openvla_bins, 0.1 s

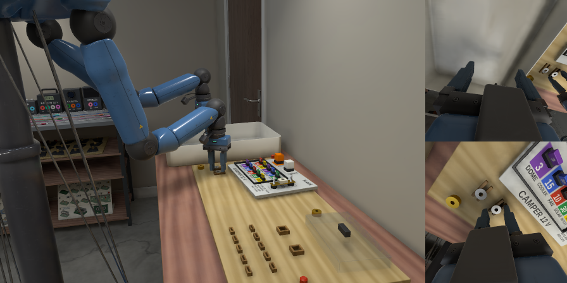R 20 97 1290, 4 96 28, 94 6 -35, 34. L -36 -58 1498, 4 96 28, 36 25 -90, 94. Base. Camera 497, -4 -96 -28

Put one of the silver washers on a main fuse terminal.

128 130 129 128 128 128 93 128 128 128 128 128 128 255 128 128 128
